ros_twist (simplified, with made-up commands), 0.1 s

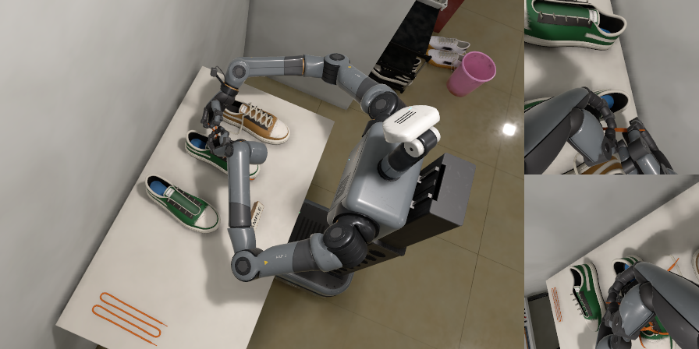R 597 -33 185, -27 95 -13, 53 3 -85, 0, tips 17 40 107, 24 49 108, 6 45 64, -14 43 56. L 586 -47 148, 65 -71 -28, -29 -56 77, 0, tips 17 -39 108, 24 -49 108, 6 -44 72, -13 -40 63. Base. Camera 324 526 1452, 3 -35 -93, -92 -38 11

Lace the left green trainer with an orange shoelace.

right_twist: {linear: {x: 0.000, y: 0.000, z: 0.000}, angular: {x: 0.00, y: 0.00, z: 0.00}}
right_gripper: {position: 0.000}
right_thumb: {thumb_x: 0.000, thumb_y: -0.045, thumb_z: 0.010}
right_index: {index_x: 0.005, index_y: 0.056, index_z: 0.010}
right_middle: {middle_x: 0.000, middle_y: -0.001, middle_z: 0.042}
right_ring: {ring_x: 0.000, ring_y: -0.011, ring_z: 0.032}
left_twist: {linear: {x: 0.000, y: 0.000, z: 0.000}, angular: {x: 0.00, y: 0.00, z: 0.00}}
left_gripper: {position: 0.000}
left_thumb: {thumb_x: 0.000, thumb_y: 0.000, thumb_z: 0.000}
left_index: {index_x: 0.000, index_y: 0.000, index_z: 0.000}
left_middle: {middle_x: 0.000, middle_y: 0.000, middle_z: 0.000}
left_ring: {ring_x: 0.000, ring_y: 0.000, ring_z: 0.000}
cmd_vel: {linear: {x: 0.000, y: 0.000}, angular: {z: 0.00}}
